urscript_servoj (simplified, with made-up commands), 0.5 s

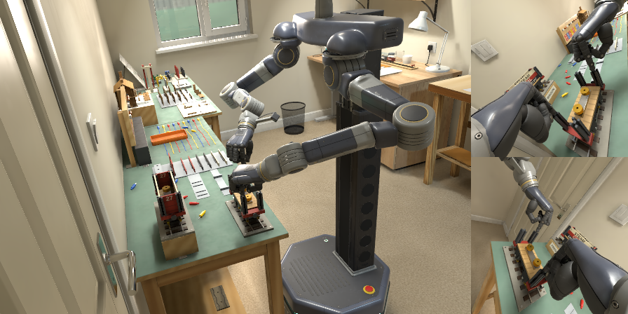R joints 28 55 -101 111 15 -50 55, 401 102 141, 16 30 -94, 67 66 33, 0, tips 21 44 81, 18 48 125, 6 44 74, -10 40 67, -22 38 59. L joints 88 74 -106 99 121 -37 -58, 455 258 142, 17 -30 -94, -68 65 -33, 0, tips 21 -44 81, 17 -48 125, 6 -44 74, -10 -40 66, -22 -39 60. Torso joints 616. Base. Camera 692 1175 719, -22 -87 -43, -95 29 -11
right: servoj([0.4959, 0.9606, -1.7600, 1.9414, 0.2578, -0.8705, 0.9618])
right: rq_move(255)
right: set_thumb([0.021, 0.044, 0.081])
right: set_index([0.018, 0.048, 0.125])
right: set_middle([0.006, 0.044, 0.074])
right: set_ring([-0.010, 0.040, 0.067])
right: set_little([-0.022, 0.038, 0.059])
left: servoj([1.5316, 1.2852, -1.8476, 1.7252, 2.1141, -0.6481, -1.0073])
left: rq_move(255)
left: set_thumb([0.021, -0.044, 0.081])
left: set_index([0.017, -0.048, 0.125])
left: set_middle([0.006, -0.044, 0.074])
left: set_ring([-0.010, -0.040, 0.066])
left: set_little([-0.022, -0.039, 0.060])
set_torso([0.616])
set_base([0.000, 0.000, 0.0000])

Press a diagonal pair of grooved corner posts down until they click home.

right: servoj([0.5041, 0.9368, -1.7791, 1.9180, 0.2324, -0.8459, 0.9595])
right: set_thumb([0.022, 0.044, 0.081])
right: set_middle([0.006, 0.043, 0.075])
right: set_ring([-0.010, 0.039, 0.067])
left: servoj([1.5300, 1.2556, -1.8570, 1.7018, 2.1041, -0.6507, -1.0299])
set_base([0.000, 0.000, 0.0001])
